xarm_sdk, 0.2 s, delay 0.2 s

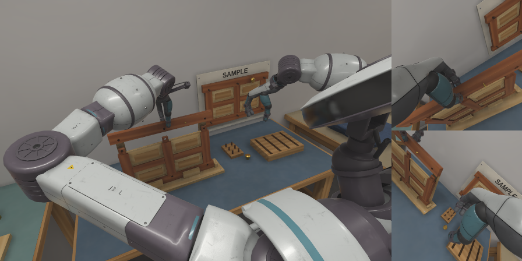R 706 -203 1133, 0 -1 -100, 95 31 0, 62, tips 22 17 153, 34 99 155, 9 99 155. L 817 201 1160, 0 0 -100, -100 0 0, 16, tips 22 -36 153, 34 -73 155, 9 -73 155. Base. Camera -65 369 1610, 82 -28 -50, -37 -93 -9
right.set_servo_cartesian([706.4, -202.7, 1133.4, -179.9, 0.3, 107.8])
right.set_gripper_position(441)
right.move_thumb(21.7, 16.6, 152.9)
right.move_index(34.2, 98.6, 154.5)
right.move_middle(9.5, 98.9, 154.6)
left.set_servo_cartesian([816.6, 200.6, 1159.9, -179.9, 0.1, -89.9])
left.set_gripper_position(117)
left.move_thumb(22.3, -36.3, 153.2)
left.move_index(33.6, -72.7, 154.8)
left.move_middle(9.1, -73.4, 154.6)
base.move(0.0, 0.0, 0.0)

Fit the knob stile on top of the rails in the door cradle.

right.set_servo_cartesian([706.2, -202.7, 1134.1, -180.0, 0.4, 107.7])
right.set_gripper_position(443)
right.move_thumb(21.7, 16.7, 152.9)
right.move_index(34.2, 98.8, 154.6)
left.set_servo_cartesian([817.8, 200.5, 1151.2, -179.9, 0.1, -89.4])
left.set_gripper_position(10)
left.move_thumb(25.2, -58.6, 146.8)
left.move_index(31.6, -61.1, 150.6)
left.move_middle(8.2, -62.2, 149.5)
base.move(0.0, -0.2, 0.0)
